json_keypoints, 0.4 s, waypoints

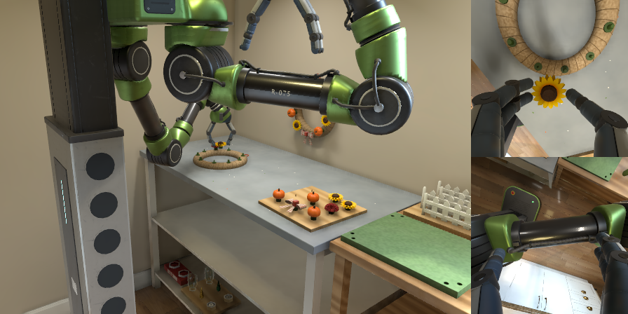R 173 -374 1350, 0 1 -100, 48 -88 -1, 126, tips 0 -75 146, 12 74 147, -12 74 147. L 550 414 923, 0 0 -100, 87 -49 0, 47, tips 0 33 146, 12 -31 147, -12 -31 147. Base. Camera -362 -985 1371, 55 78 -30, 82 -58 1
{"right": {"points": [173.5, -375.6, 1470.4, 137.9, -310.2, 1351.2, 207.9, -438.5, 1349.5], "thumb": [0.0, -74.9, 145.6], "index": [11.5, 73.6, 146.7], "middle": [-11.5, 73.6, 146.7]}, "left": {"points": [549.9, 414.1, 1042.6, 579.1, 397.2, 922.6, 520.8, 429.9, 922.5], "thumb": [0.0, 32.6, 145.6], "index": [11.5, -31.3, 146.8], "middle": [-11.5, -31.5, 147.1]}, "base": [0.0, 0.0, 0.000]}

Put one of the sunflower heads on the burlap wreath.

{"right": {"points": [173.5, -375.0, 1470.5, 137.8, -309.8, 1351.3, 207.8, -438.0, 1349.7]}, "left": {"points": [535.4, 534.5, 1042.0, 564.7, 521.7, 922.0, 506.3, 547.7, 922.0], "thumb": [0.0, 30.8, 145.8], "index": [11.5, -30.7, 146.7], "middle": [-11.5, -30.2, 147.0]}, "base": [0.2, 0.2, 0.000]}
